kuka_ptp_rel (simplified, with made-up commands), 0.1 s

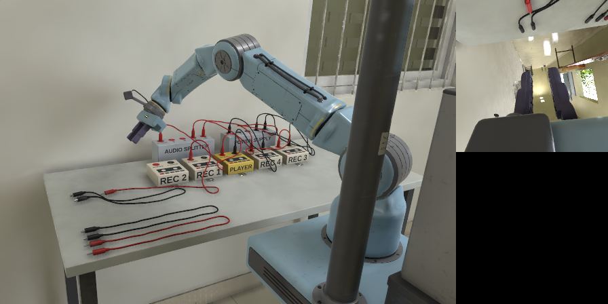R joints -20 60 -12 61 39 85 42, 680 309 163, -13 72 -68, -99 -16 1, 20. Torso joints 520. Base. Camera -408 621 519, 81 -48 -33, -50 -87 5

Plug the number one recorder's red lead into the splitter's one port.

PTP_REL {A1 -0.04, A2 -0.04, A3 0.24, A4 0.32, A5 0.94, A6 -0.52, A7 0.14}
